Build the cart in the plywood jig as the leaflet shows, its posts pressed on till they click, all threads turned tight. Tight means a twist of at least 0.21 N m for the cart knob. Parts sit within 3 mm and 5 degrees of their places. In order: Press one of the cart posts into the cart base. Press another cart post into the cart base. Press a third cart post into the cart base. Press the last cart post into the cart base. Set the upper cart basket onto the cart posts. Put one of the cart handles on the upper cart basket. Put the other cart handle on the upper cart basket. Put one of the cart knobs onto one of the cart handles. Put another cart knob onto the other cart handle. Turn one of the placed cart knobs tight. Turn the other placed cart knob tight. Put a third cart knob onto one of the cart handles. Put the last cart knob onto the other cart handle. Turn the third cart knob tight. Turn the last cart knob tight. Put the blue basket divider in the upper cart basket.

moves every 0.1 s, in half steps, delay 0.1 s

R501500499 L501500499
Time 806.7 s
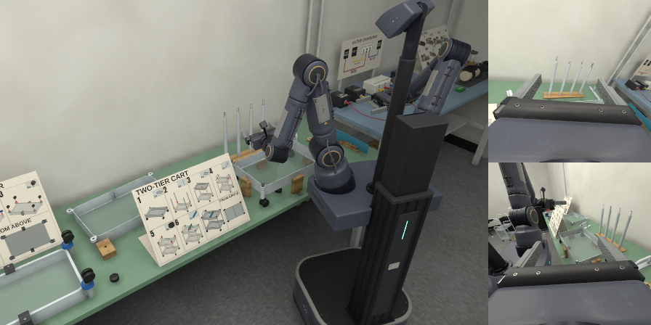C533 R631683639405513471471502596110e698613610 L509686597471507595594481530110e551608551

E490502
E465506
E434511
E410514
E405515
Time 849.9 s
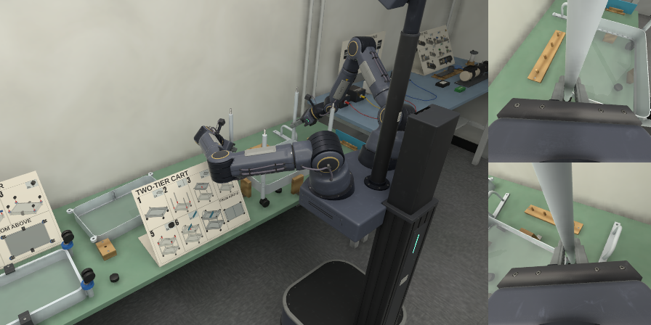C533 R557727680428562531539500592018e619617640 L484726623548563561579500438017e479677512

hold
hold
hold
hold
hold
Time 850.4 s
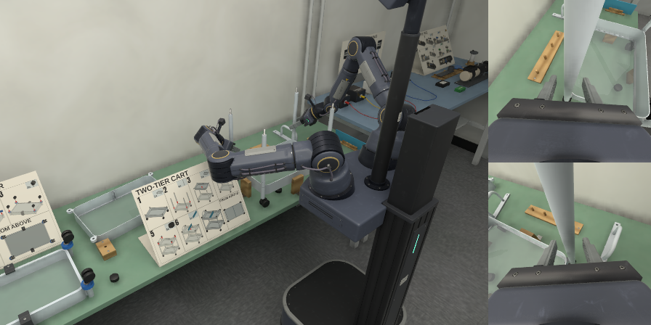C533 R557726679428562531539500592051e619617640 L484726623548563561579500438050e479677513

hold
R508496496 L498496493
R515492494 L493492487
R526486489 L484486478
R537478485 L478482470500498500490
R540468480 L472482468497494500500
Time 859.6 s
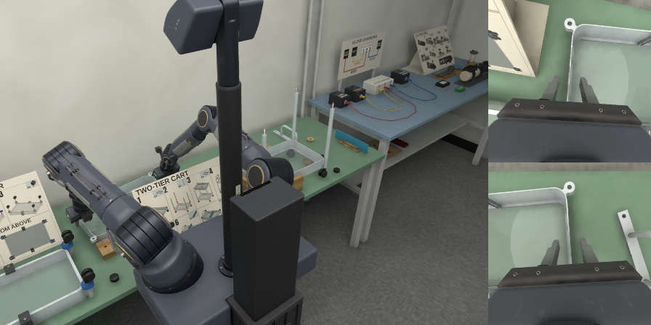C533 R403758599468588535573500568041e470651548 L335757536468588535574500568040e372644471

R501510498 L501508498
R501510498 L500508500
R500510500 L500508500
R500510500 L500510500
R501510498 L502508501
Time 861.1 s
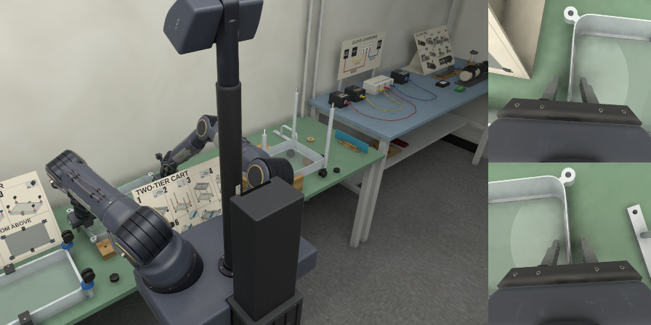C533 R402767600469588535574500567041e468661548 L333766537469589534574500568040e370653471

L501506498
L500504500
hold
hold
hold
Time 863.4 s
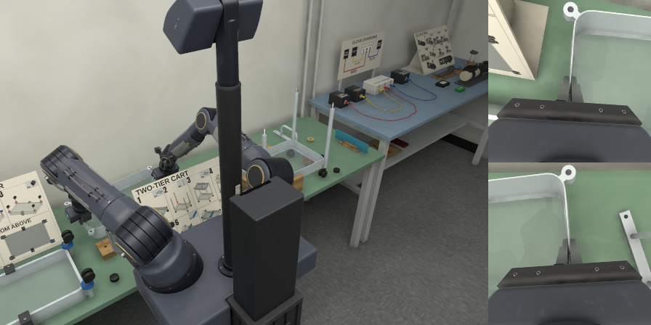C533 R402755600469588535574500567003e470647547 L333755537468588535574500567003e370642468

R505404494499504502500e516432492 L499408502499504502500
R505400494e520432490 L498402503
R505400494499504502500e524438491 L498402503500504500500
R505400494 L498402503
R505400494499502502500 L498402503499504502500
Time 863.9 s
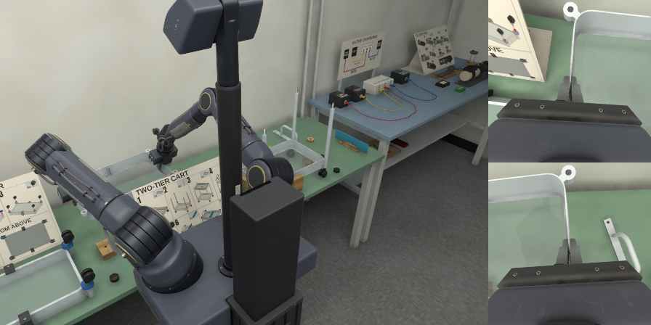C533 R403732599469588536576500565003e474631545 L332732538469588536576500565003e369630459

R505402494499504502500 L498404503499504502500
R504400495 L496402502
R505404494499502502500 L499404502499504502500
R510406487499504502500 L502406497
R516408479 L508410489500504503500
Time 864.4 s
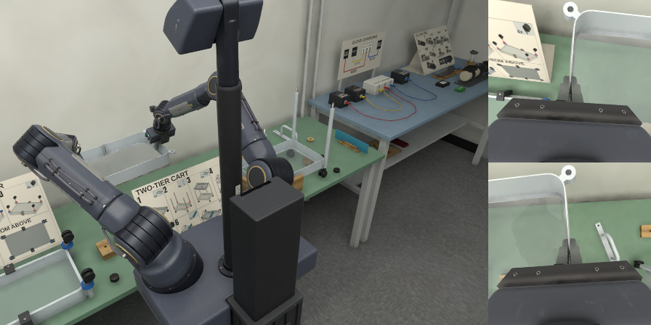C533 R404706598471588537578500562003e482617540 L332706539471588537578500563003e370619450

R524414468e530448470 L519416474
R532420457499502502500 L527420463
R538426449 L535426453499502502500
R542428444 L538430449e534446451
R543430442 L539430447
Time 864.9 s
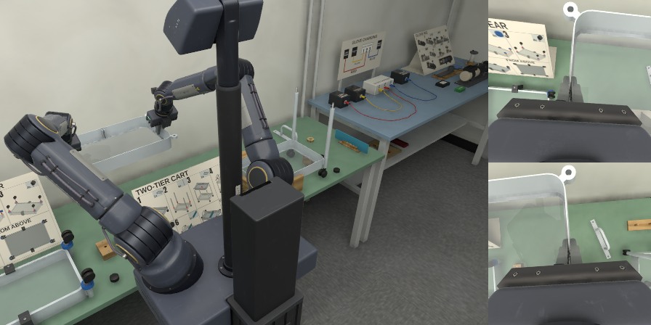C533 R412682587471588538580500561003e495599529 L338682531471588538580500561003e377603435

R542432444499502502500 L539432447499502502500
R538436449 L536438452
R532446457 L531448458
R523462470 L523462470
R514476481 L513478482
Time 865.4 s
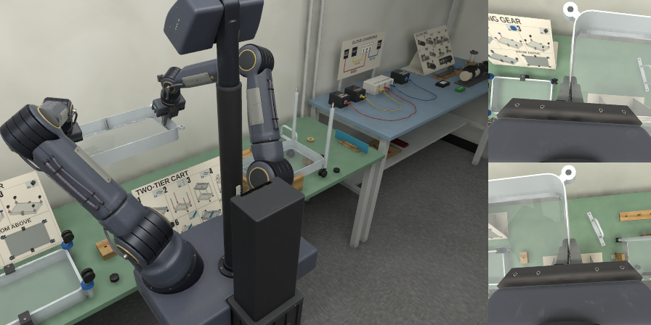C533 R422666574472588538580500560003e507590519 L347666518472588538580500560003e386594423

R507488490 L506490492
hold
hold
hold
B500499500
B499494500
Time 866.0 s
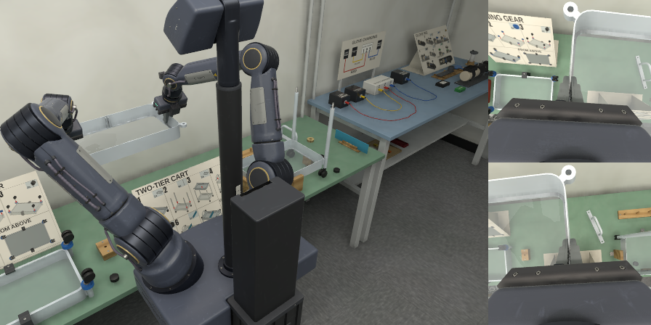C533 R423664572472588538580500560003e508589518 L348664517472588538580500560003e387593422

B498488500
B497481500
B496474500
B496468500
B495463500
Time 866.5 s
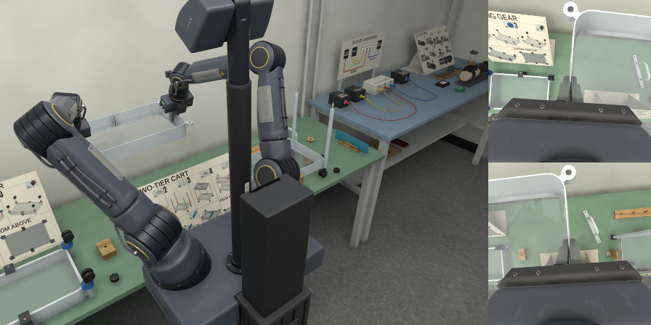C533 R432664577472588538580500560003e518589524 L357664521472588538580500560003e398593427

B494458500
B493452500
B492447500
B492444500
B491440500
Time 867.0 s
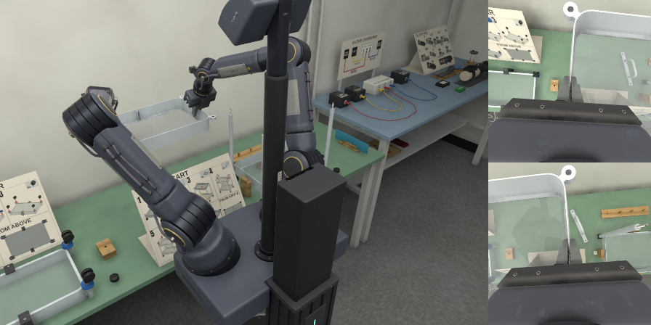C533 R455664589472588538580500560003e542589537 L380664534472588538580500560003e421593440

B491436500
B490433500
B490430500
B490430500
B489427500
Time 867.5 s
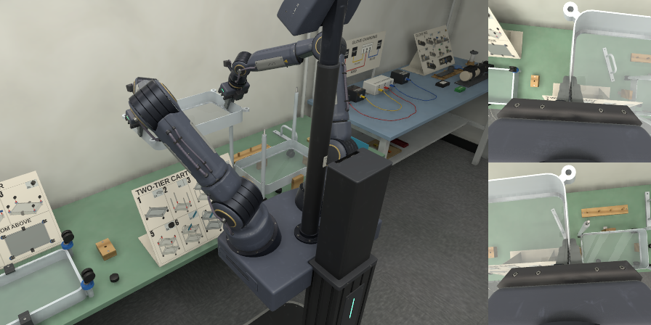C533 R486664607472588538580500560003e575589555 L412664551472588538580500560003e454593458

L504496501498500503500 B490430500
B490428500
B490430500
B489429500
B490431500
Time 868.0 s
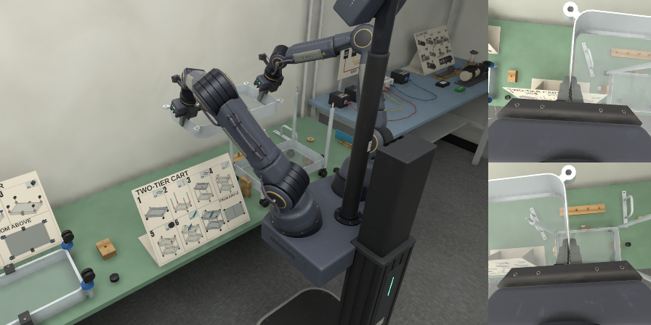C533 R521664625472588538580500560003e609589573 L446664570472588538580500560003e489593477

B491436500
B491438500
B491442500
B492446500
B493449500
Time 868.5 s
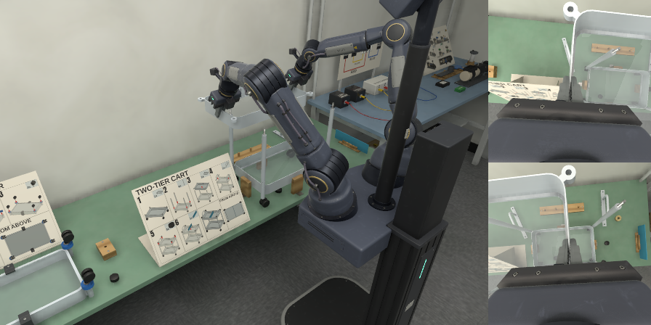C533 R549664641472588538580500560003e633589586 L474664585472588538580500560003e512593490

B494455500
B494460500
B495466500
B496472500
B497479500
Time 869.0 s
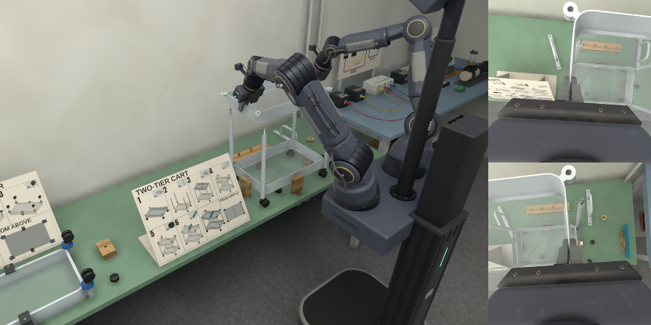C533 R571664653472588538580500560003e657589599 L496664597472588538580500560003e536593503

B497485500
B498492500
hold
hold
hold
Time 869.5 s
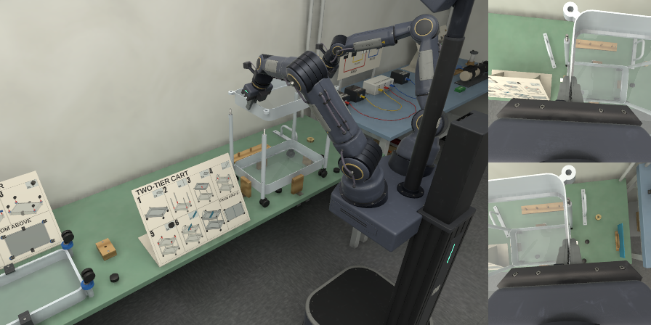C533 R576664655472588538580500560003e661589601 L501664600472588538580500560003e540593505

hold
hold
R502502497 L502502497
R501508498 L501508498
R500516497 L500518497
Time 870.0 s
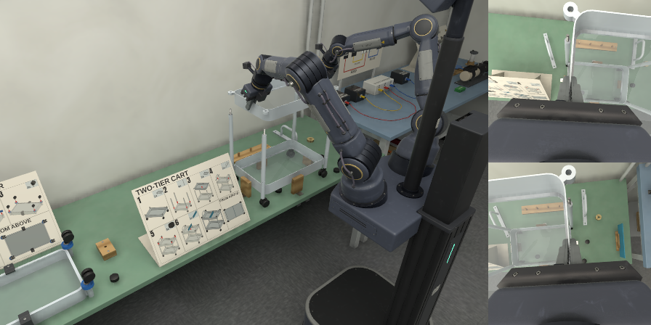C533 R576665655472588538580500560003e660589601 L501665600472588538580500560003e540593505

R501526496 L501526496
R500534493 L499534494
R501536496 L501538496
R501534496 L501536496
R499528494 L501530496
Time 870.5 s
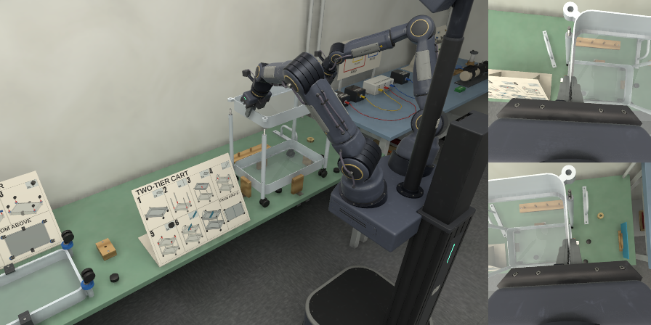C533 R575674655472588538580500560003e658591603 L501674599472588538580500560003e538595506

R499518494 L499520494
R501510496 L500510497
L501504498
hold
R501496498
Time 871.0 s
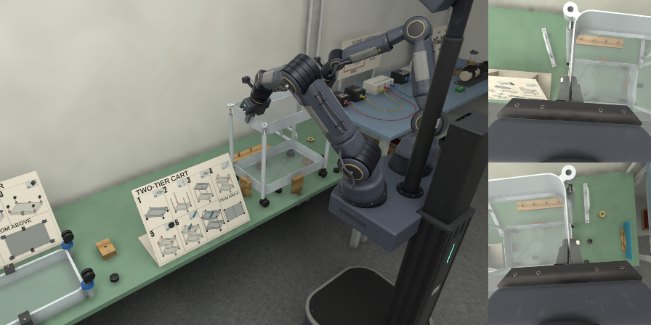C533 R575678654472588538580500560003e656591604 L500678599472588538580500560003e537595507

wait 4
R501498498
R501500498 L501500498
R503502500 L503504500
R502504501 L503506500500500503500
R500506500 L501508498
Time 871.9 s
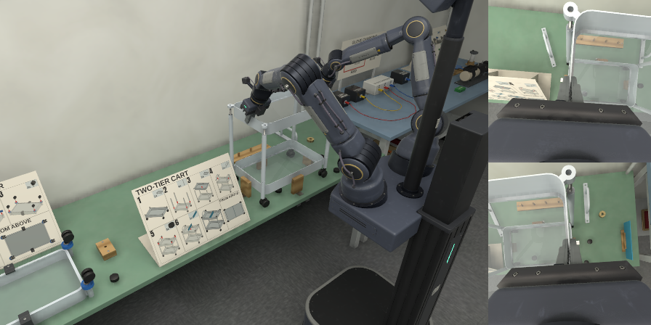C533 R575679655471588538580500560003e656591604 L500679599472588538580500560003e536596507

R502508497 L501508498
R502508497 L501508498
R502508497 L501508498
R501508498 L501508498
R501508498 L501508498
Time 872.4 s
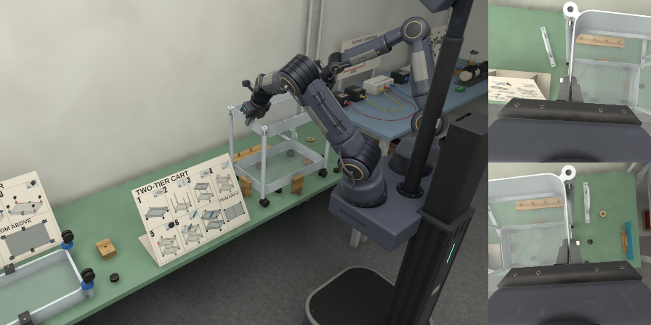C533 R575682655471588538580500560003e655592605 L500682599472588538580500560003e536596508

R502508497 L501508498
R502508497 L501508498
R501506498 L501508498
R501506498 L501508498
R502508497 L501508498
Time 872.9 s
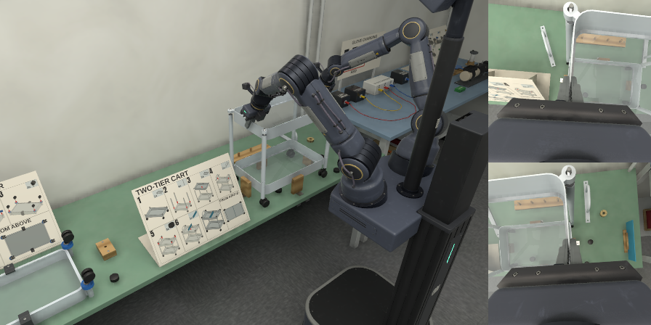C533 R575685655471588538580500560003e654592605 L500685599472588538580500560003e535597509

R502508497 L501510498
R501506498 L502508497
R501504498 L502504497
R502502497 L501500498
hold
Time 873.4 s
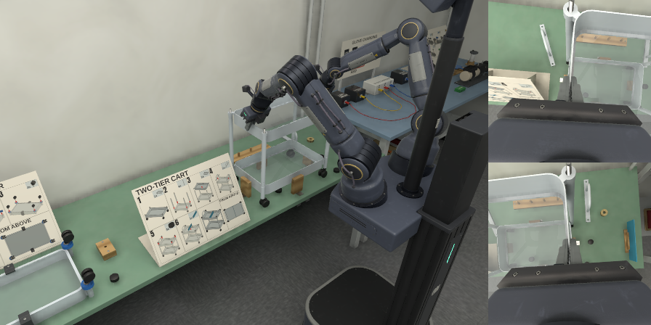C533 R575687655472588537580500560003e653593606 L500687599472588538580500560003e534598510

hold
R501498498499500502500
hold
hold
hold
R501498498500500500537 L501500498502500501537
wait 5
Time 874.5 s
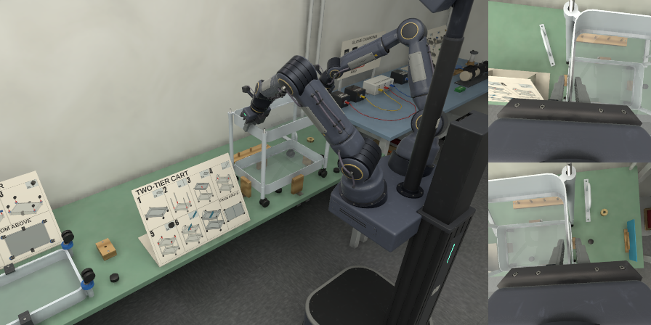C533 R575687655472588537580500560036e652593606 L500688599472588538580500560034e534598510

hold
hold
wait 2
R503494500 L501492498
R501484498502500501500 L501482498
R501468498 L503468500
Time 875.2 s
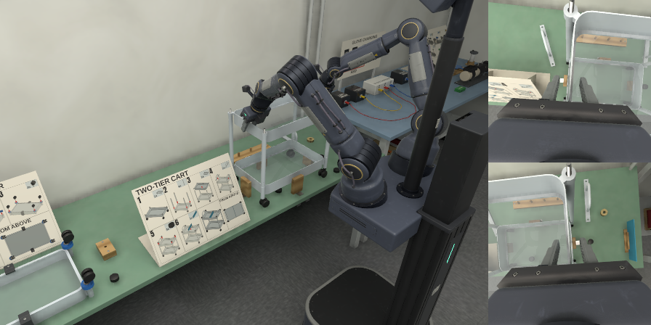C533 R575686655472588538580500560040e653593606 L500686599471588538580500560040e535597509

R504456498 L501458498
R513452510 L494456498502498501500
R523458522502500501505 L485458496503494502505
R539472541 L474470495505490504500
R551490558502500501500 L468484496505488504500
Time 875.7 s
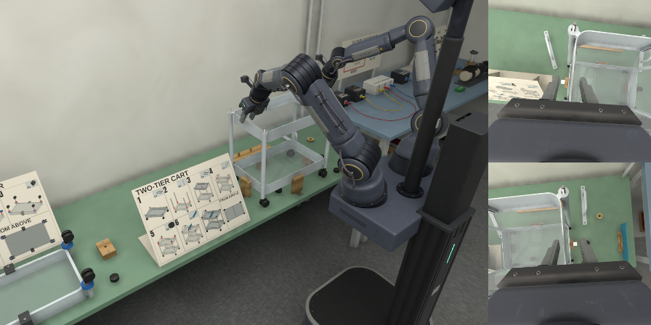C533 R580675660471588539580500560040e660591604 L497676598469587539578500563044e537595506

R557506575503500502500 L470494497504490505500
R559514581505500504500 L480500497502492504500
R551518575505502504500 L491500498503496502500
R541516565505502504500
R529512549 L500498497500500500500
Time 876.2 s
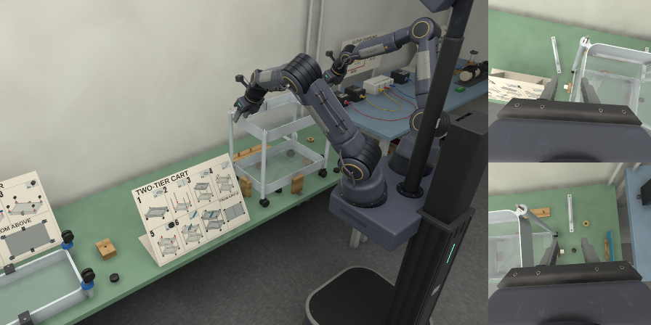C533 R592679678469586541581500559045e666594609 L492675598464585539574500567045e537595507

R519506532
R508502513
hold
R502498497502500501500
hold
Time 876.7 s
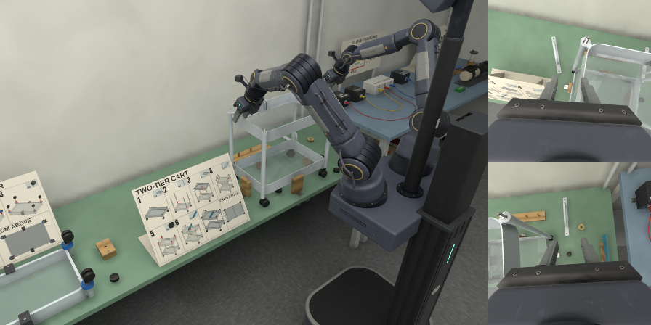C533 R595680684469585543581500559045e667596613 L492675598464585539574500567045e537595507

hold
B501500500
B508504500
L501500498 B521512499
B534519498
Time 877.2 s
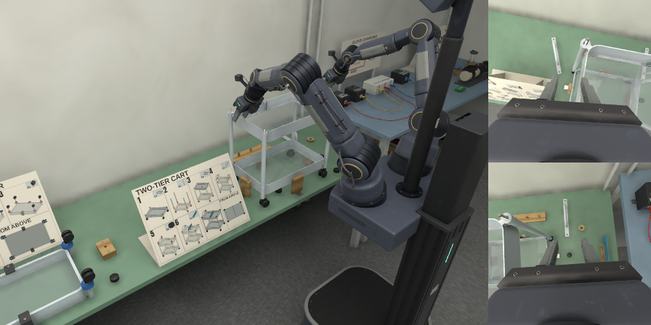C533 R593680686468585543581501559045e663596615 L489675600464585539574500567045e533595509

B542523498
B542522499
B536519499
B525514499
B511507499
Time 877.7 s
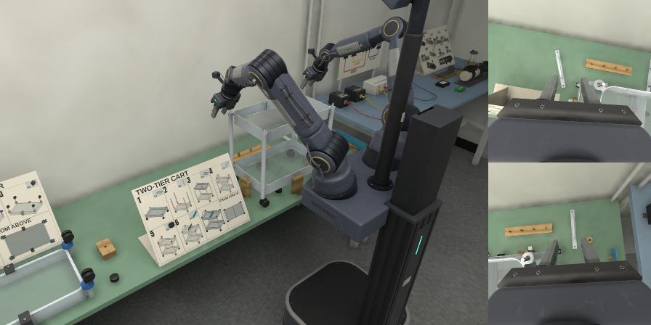C533 R571681696469585543581500559045e644596623 L467676611465585539574500567045e512595519

hold
hold
hold
hold
hold
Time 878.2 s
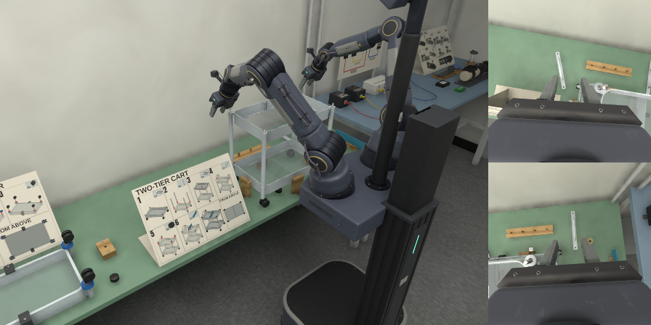C533 R572680696469585543581500559045e643596624 L467676611465585539574500567045e512595519

hold
hold
R500508503502500501500 L498508499
R498520509503498502500 L493522500500498500500
R495540516505496504500 L484544501498496499500
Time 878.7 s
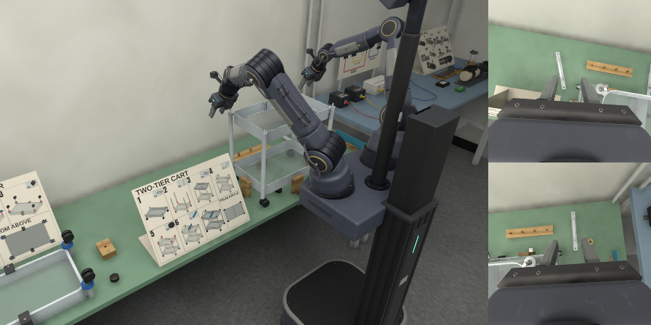C533 R571682697468584544581500559045e643597625 L466678611464585539574500567045e511596520

R495558524506494505500 L479562502498494499500
R491574528506494505500 L473578503500492500500
R492580531508496506500 L469586505500492500500
R489584532506498505500 L468592504500492497500
R488584531503498502500 L469590502500492497500
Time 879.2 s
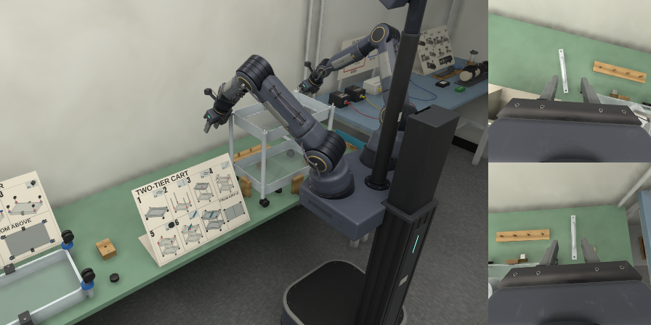C533 R569700704463580547578500562045e638604633 L459697612463586536570500572045e505603528

R488586531503500502500 L468592504498492499500
R488586531505502504500 L468592506498492499500
R486584529505502504500 L470592508498490499500
R484584528505504504500 L471590509500488500500
R484584528505504504500 L476590512500488500500
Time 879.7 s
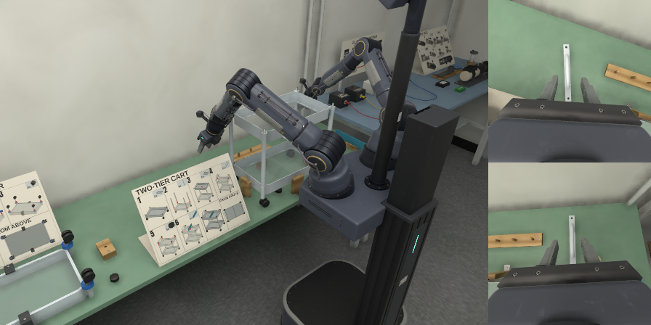C533 R565726714461578550579500561045e623623644 L450725614462587531562500578045e496621543

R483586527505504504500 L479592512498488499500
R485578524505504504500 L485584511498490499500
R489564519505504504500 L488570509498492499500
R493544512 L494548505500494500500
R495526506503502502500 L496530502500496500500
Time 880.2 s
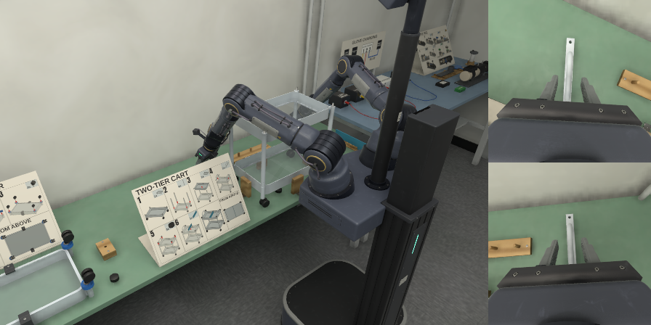C533 R561746720461575553581500559045e611641647 L445747617461588526555500583045e493637553

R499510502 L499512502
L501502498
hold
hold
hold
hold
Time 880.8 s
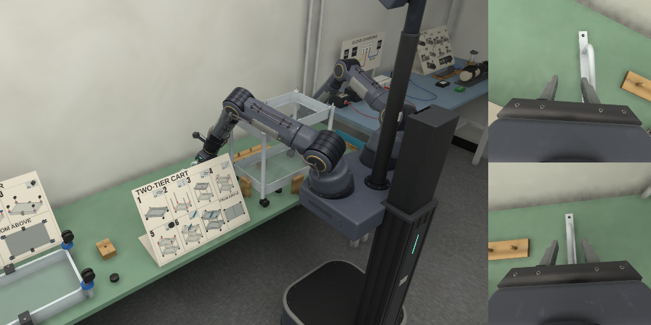C533 R560748720461574554581500558045e609642647 L445748618461588526555500584045e493639554

hold
B502501501
B506502503
B507502504
hold
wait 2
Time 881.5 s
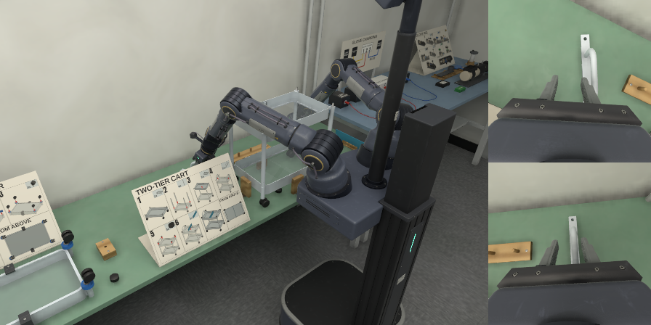C533 R557748722460574554581500559045e606642648 L442749618461588525554500584045e490639554

R501498498
hold
hold
hold
R505498496 L505498504498498499500
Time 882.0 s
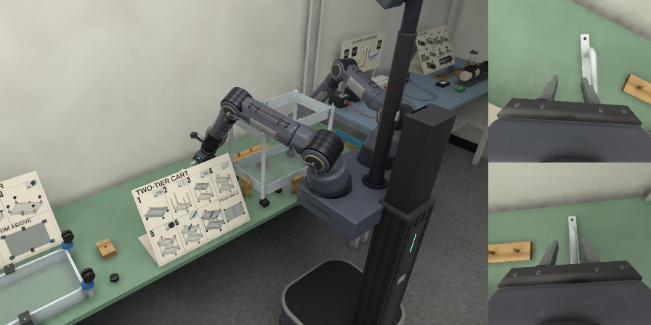C533 R557748721460574554581500559045e606642648 L443748618460588525554500584045e491639554

R509498494 L508498513496498495500
R513498492500502500500 L512500524494496491500
R516498492 L516500529492492487500
R515498494 L519500534490490483500
R512498497 L519500534488490479500
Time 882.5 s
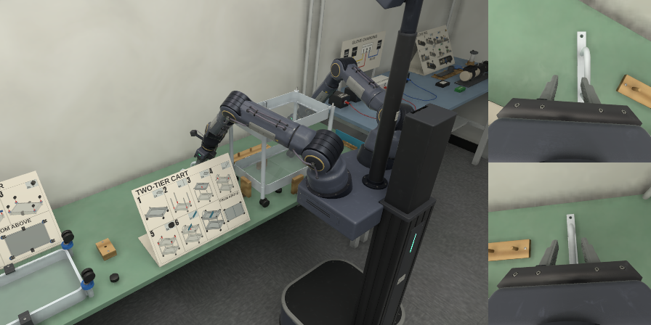C533 R560748720461574554581500558045e606641647 L445748623467592519550500587045e490646557

L517500530490492480500
L514500521492492484500
L512498514494494488500
L508498506496496492500
L504498501
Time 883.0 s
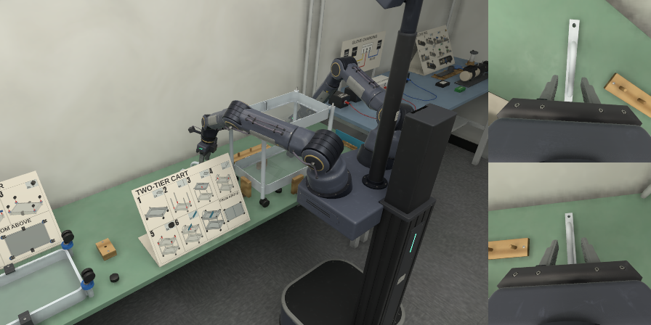C533 R561748720461574554581500558045e606640647 L449749630481598509544500590045e492655562

L503498500
hold
hold
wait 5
R501498496
hold
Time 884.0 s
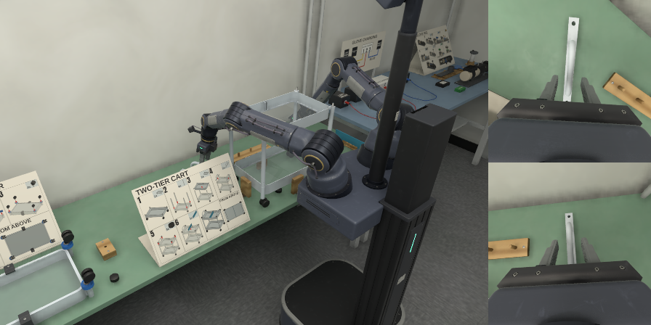C533 R561748720461574554581500558045e606640647 L449749630481598509543500590045e492656562

R500498497 L501498498
hold
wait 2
R501500498 L501500498
R500502500 L500502500
R500506500 L497506500
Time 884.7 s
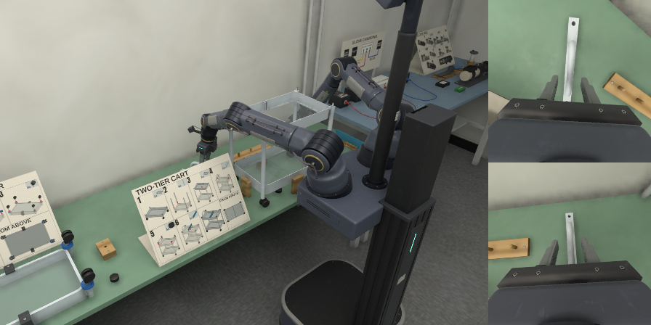C533 R560748720461574554581500558045e605641647 L449749630481598509543500590045e492656562

R499508502 L497508500
R499510502501502498500 L498510499
R499510502 L498508499
R497508500 L498508499
R499508502 L499508502
